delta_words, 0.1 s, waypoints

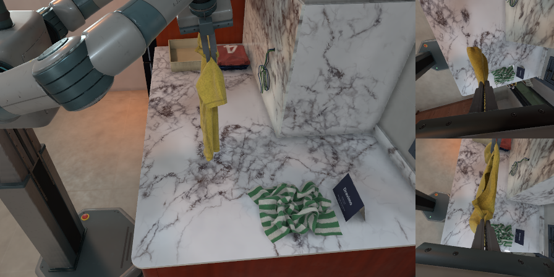R 7 405 794, 11 94 32, 99 -14 6, 4. L -7 408 1046, 15 94 -31, 99 -14 5, 4. Base. Camera 959, 0 66 75, 100 1 0

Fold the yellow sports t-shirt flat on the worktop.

R down 1 tipaway 0 close 4 L up 1 ccw 1 close 4 B500499500
